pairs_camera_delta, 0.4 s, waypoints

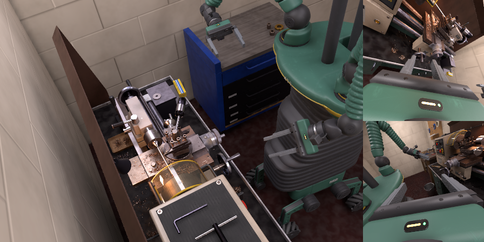R 206 -308 1489, 32 80 -51, -93 36 -3, 110. L 304 88 1190, -77 30 56, -26 -95 16, 48. Base. Camera 2068, -14 -66 -74

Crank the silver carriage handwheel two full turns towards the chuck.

R: position x=+0 y=+0 z=+0 rotation rx=-0.1 ry=+0.0 rz=+0.0 | L: position x=-62 y=+31 z=+102 rotation rx=+8.7 ry=+1.2 rz=-9.6 | base forward=+0 left=+0 turn_left=+0.0
